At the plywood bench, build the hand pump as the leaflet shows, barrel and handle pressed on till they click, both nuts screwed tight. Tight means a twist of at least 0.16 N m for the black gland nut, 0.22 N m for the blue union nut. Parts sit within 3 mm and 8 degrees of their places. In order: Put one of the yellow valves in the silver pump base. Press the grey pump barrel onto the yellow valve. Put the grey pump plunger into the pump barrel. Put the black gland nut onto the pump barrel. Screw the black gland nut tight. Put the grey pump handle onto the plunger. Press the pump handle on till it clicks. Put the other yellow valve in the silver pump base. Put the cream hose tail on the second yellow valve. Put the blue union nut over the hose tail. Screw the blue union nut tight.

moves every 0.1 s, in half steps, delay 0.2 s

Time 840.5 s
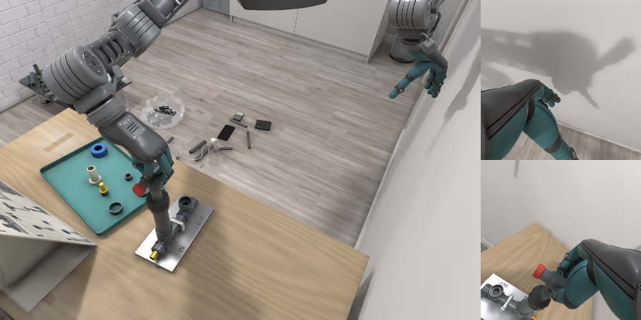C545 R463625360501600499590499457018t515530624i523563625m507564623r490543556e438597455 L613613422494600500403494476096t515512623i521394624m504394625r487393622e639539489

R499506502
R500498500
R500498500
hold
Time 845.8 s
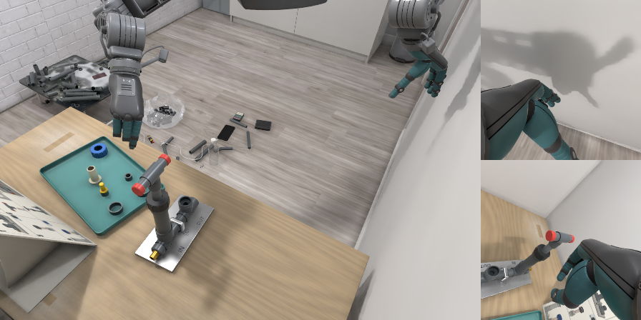C545 R446627386483597485526490404007t516531623i516562624m506543573r490540566e414606497 L613613422494600500403494476096t515512623i521394624m504394625r487393622e639539489

R484528517487536501500
R484528517487536501500
R486526516487536501500
R485526513485536500500
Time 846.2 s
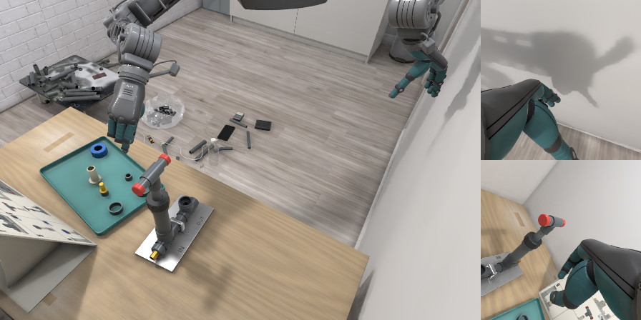C545 R442634390478596481496480402014t515527625i515567625m506544574r490540567e417614503 L613613422494600500403494476096t515512623i521394624m504394625r487393622e639539489

R485526513485534500500
R487526514486534498500
R485524513484536497500
R486524511484534497500
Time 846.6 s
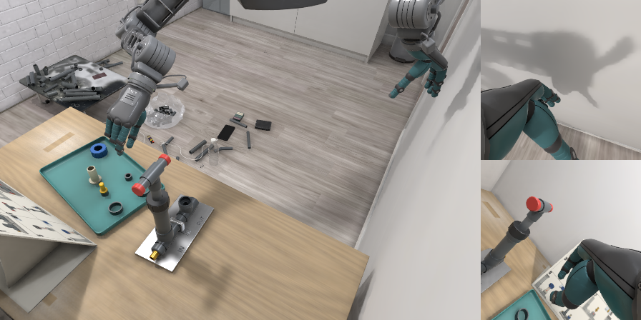C545 R439639393473594477472470409014t515527625i515567625m506544574r490540567e423622507 L613613422494600500403494476096t515512623i521394624m504394625r487393622e639539489

R488524512484534497500e531530509
R488524512484534497500
R486522511486532498500
R492514508490520498500
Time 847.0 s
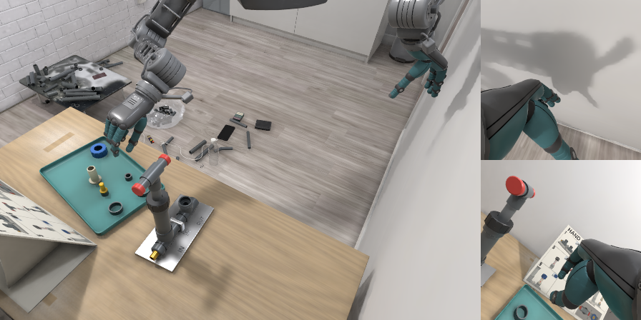C545 R436644395469591474449461423014t515527625i515567625m506544574r490540567e430630510 L613613422494600500403494476096t515512623i521394624m504394625r487393622e639539489

R499504502496508500500
hold
hold
R494510504495514498500
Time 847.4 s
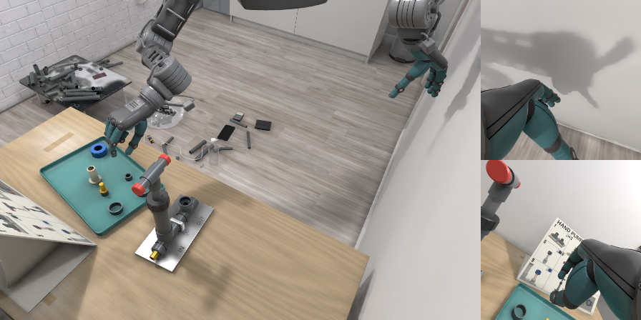C545 R435646397467590472440457433014t515527625i515567625m506544574r490540567e435634511 L613613422494600500403494476096t515512623i521394624m504394625r487393622e639539489

R489518510486528496500
R489524510483534495500
R489522510480532496500
R487522510480532496500e534518498
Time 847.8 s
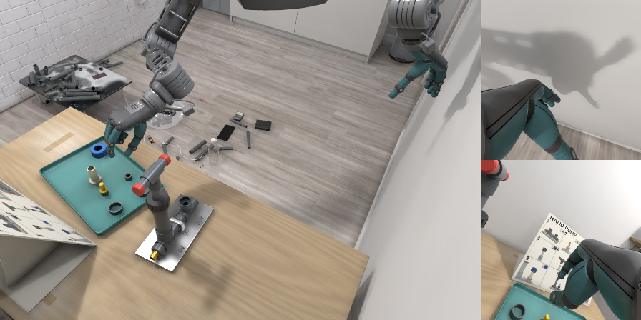C545 R433648398465589471431454444014t515527625i515567625m506544574r490540567e438636511 L613613422494600500403494476096t515512623i521394624m504394625r487393622e639539489

R487522510481534494500e533516495
R488520508481534494500e535518489
R490520509481532494500
R490522509481532494500
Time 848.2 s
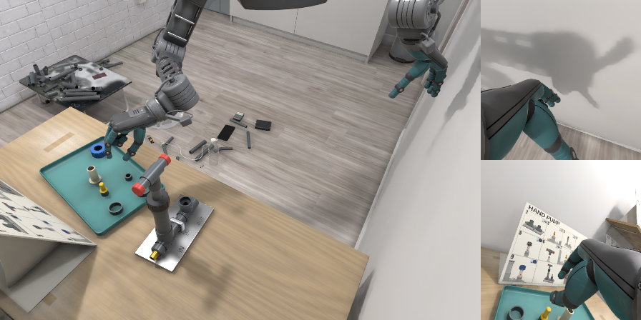C545 R430653399461586468418451469014t515527625i515567625m506544574r490540567e446640511 L613613422494600500403494476096t515512623i521394624m504394625r487393622e639539489

R490522509480532491500
R490520509480532491500
R490520509479532493500
R488520508479532493500
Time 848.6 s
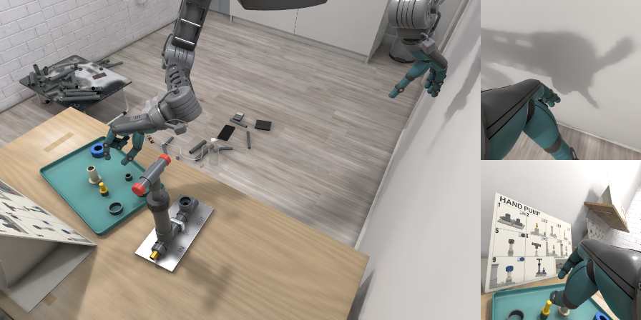C545 R428657401458584465411454496014t515527625i515567625m506544574r490540567e454644509 L613613422494600500403494476096t515512623i521394624m504394625r487393622e639539489

R489520506480530491500
R490518507480530491500
R490518507480530491500e525502483
R490520507478530490500e522502481
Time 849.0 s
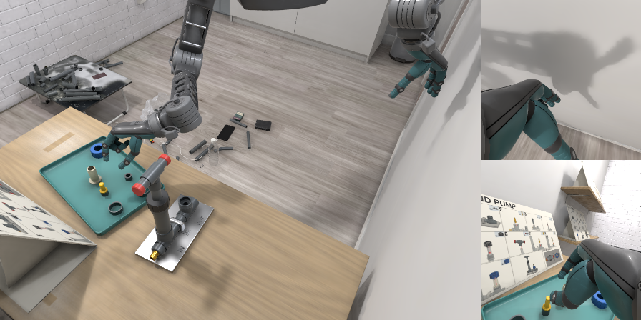C545 R425661402455581462411461523014t515527625i515567625m506544574r490540567e462646506 L613613422494600500403494476096t515512623i521394624m504394625r487393622e639539489

R489520506478530490500
R489520506478530490500
R491518505479530488500
R491518505479530488500
